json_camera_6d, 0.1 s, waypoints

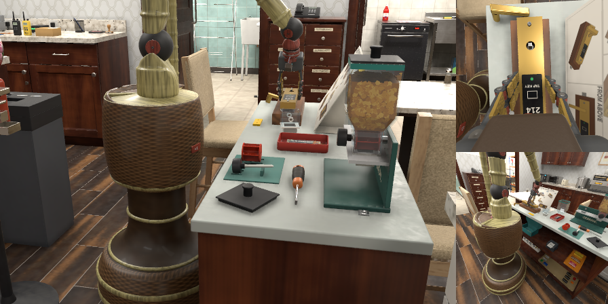R 248 -229 1856, 6 78 63, 98 7 -18, 57. Base. Camera 1241, 0 -94 -33
{"arm": {"position": [0.248, -0.229, 1.856], "rotation": [0.182, -0.626, 0.758, 0.981, 0.066, -0.181], "gripper": 0.057}, "base": [0.000, 0.000, 0.000]}

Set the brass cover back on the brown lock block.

{"arm": {"position": [0.249, -0.228, 1.856], "rotation": [0.181, -0.630, 0.755, 0.981, 0.061, -0.184], "gripper": 0.048}, "base": [0.000, 0.000, -0.001]}
